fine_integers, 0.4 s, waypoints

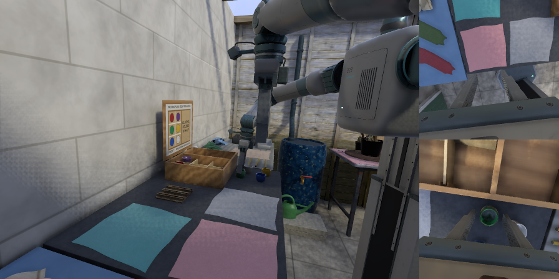R 448 -360 47, 9 -1 -100, -27 -96 -1, 70. L 482 219 329, -1 0 -100, -27 -96 0, 59. Base. Camera 598 725 409, 2 -98 -19, -100 -3 4
44780,-35993,4727,31070,-4257,1428,6974,48195,21946,32870,31097,-4296,-75,5925,0,0,0

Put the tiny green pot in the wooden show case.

44705,-35943,2308,31073,-4270,1422,6974,48157,21952,32890,31100,-4296,-66,5925,0,1,3
